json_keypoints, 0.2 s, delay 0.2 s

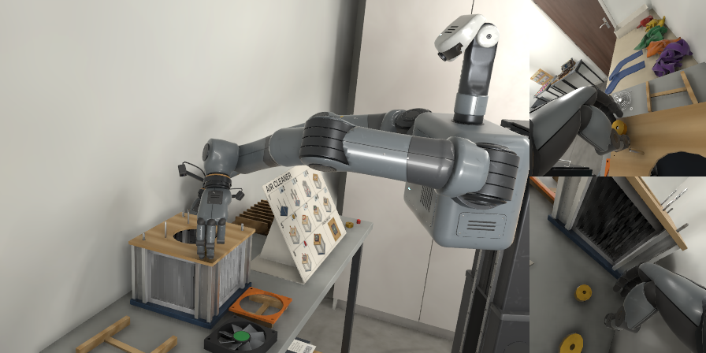R 671 -308 46, 8 -11 -99, 42 90 -7, 43, tips 17 17 124, 26 77 125, 6 77 124, -13 40 67. L 609 30 198, 0 -1 -100, 3 -100 1, 35, tips 17 -21 124, 26 -72 125, 6 -72 125, -13 -40 66. Base. Camera 502 1084 697, -1 -96 -29, -100 0 6
{"right": {"points": [660.8, -294.3, 165.1, 657.2, -336.6, 48.5, 684.0, -279.3, 44.1], "thumb": [17.2, 17.2, 123.9], "index": [26.3, 77.0, 124.6], "middle": [5.6, 77.2, 124.3], "ring": [-13.1, 40.5, 66.9]}, "left": {"points": [609.2, 30.7, 317.8, 610.0, 2.8, 197.9, 608.3, 57.2, 197.6], "thumb": [17.1, -20.9, 123.9], "index": [25.8, -72.2, 125.0], "middle": [5.6, -71.7, 125.1], "ring": [-13.1, -40.2, 66.2]}, "base": [0.0, 0.0, 0.000]}

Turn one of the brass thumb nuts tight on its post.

{"right": {"points": [660.7, -293.9, 165.4, 657.0, -336.3, 48.7, 683.9, -278.7, 44.4], "thumb": [17.3, 16.9, 123.9], "index": [26.5, 76.9, 125.1], "middle": [5.6, 76.7, 124.5], "ring": [-13.2, 40.6, 66.7]}, "left": {"points": [608.6, 29.2, 317.8, 616.0, 2.9, 197.8, 600.8, 55.2, 197.8], "thumb": [17.0, -21.0, 123.9], "index": [26.3, -72.2, 125.0], "middle": [5.6, -71.7, 125.0], "ring": [-13.4, -40.8, 65.7]}}
